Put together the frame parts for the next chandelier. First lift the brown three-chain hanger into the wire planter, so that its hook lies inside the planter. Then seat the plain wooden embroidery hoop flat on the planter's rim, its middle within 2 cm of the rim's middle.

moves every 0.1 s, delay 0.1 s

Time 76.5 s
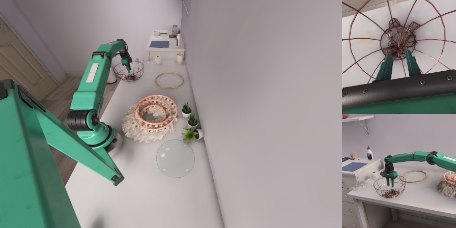C548 R407624496500600509499491600030

R538448477494507500500
R550460473493509500500
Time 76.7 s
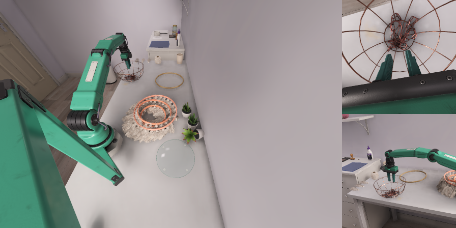C548 R410614494500600507502493600030

R559475471494511500500
R564487470496513500500
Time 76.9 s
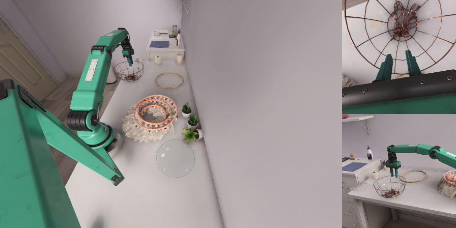C548 R418608489500600503507497600030

R567495469497513500500
R568498469498513500500
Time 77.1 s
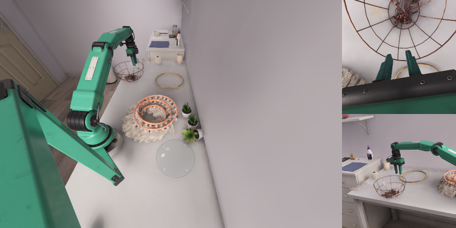C548 R428606485500600501514499599030

R568499470499513500500
R568500470500513500500
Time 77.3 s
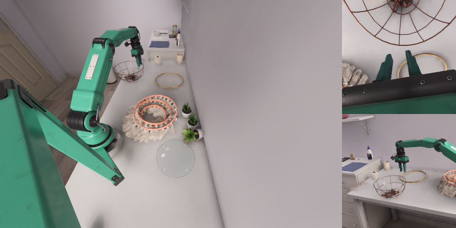C548 R439605480500600500520500598030

R568501470500513500500
R568503470500513500500
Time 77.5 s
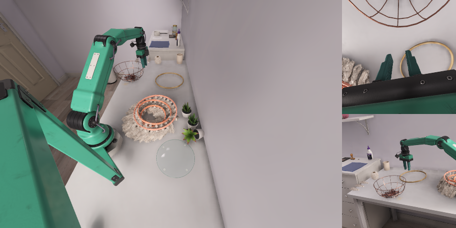C548 R450605475500600500527500596030

R566509470500513500500
R563518472500512500500
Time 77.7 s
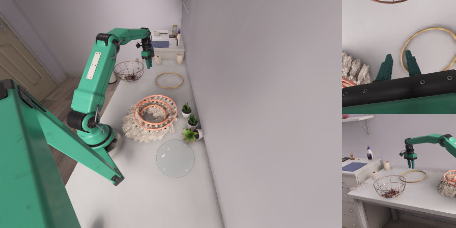C548 R460606470500600500534500594030

R556532475500511500500
R547545479500509500500
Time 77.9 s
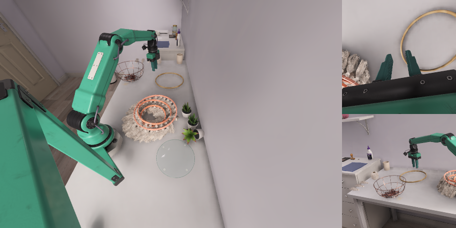C548 R470609466500600500540500591030

R534556485500506500500
R522560490500504500500
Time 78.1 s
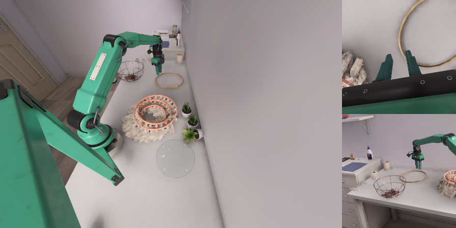C548 R478616462500600500545500589030

R511554495
R505542497
